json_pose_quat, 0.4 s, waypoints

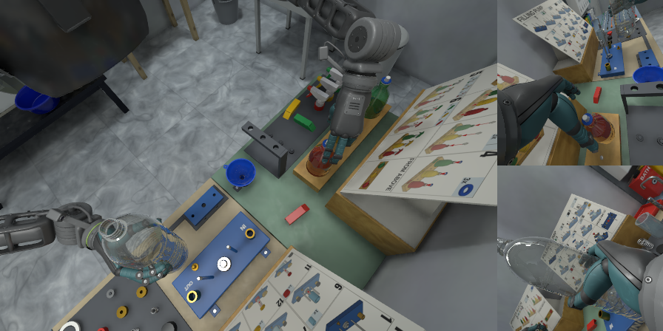R 498 -197 239, 52 85 9, 85 -52 -8, 74, tips 12 3 124, 21 92 125, 4 92 125, -12 95 122. L 605 245 195, -6 -3 -100, -53 85 1, 96, tips 17 12 123, 23 -105 124, 5 -102 125, -10 -40 66. Base. Camera 697 -78 710, -34 24 -91, 73 68 -9
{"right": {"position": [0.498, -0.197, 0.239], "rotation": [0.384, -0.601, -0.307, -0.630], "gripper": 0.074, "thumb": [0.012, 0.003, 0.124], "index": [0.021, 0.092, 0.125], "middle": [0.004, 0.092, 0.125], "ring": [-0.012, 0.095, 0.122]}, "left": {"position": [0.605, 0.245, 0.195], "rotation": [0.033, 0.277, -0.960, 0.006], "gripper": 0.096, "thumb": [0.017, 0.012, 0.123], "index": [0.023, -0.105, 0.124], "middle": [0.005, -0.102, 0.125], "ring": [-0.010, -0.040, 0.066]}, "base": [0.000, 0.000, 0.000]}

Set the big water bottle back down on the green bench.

{"right": {"position": [0.498, -0.197, 0.240], "rotation": [0.384, -0.602, -0.308, -0.629], "gripper": 0.059, "thumb": [0.014, 0.026, 0.123], "index": [0.021, 0.078, 0.125], "middle": [0.005, 0.084, 0.125], "ring": [-0.012, 0.092, 0.122]}, "left": {"position": [0.603, 0.231, 0.200], "rotation": [0.033, 0.304, -0.952, 0.005], "gripper": 0.075, "thumb": [0.015, -0.003, 0.125], "index": [0.023, -0.090, 0.125], "middle": [0.006, -0.093, 0.125]}}
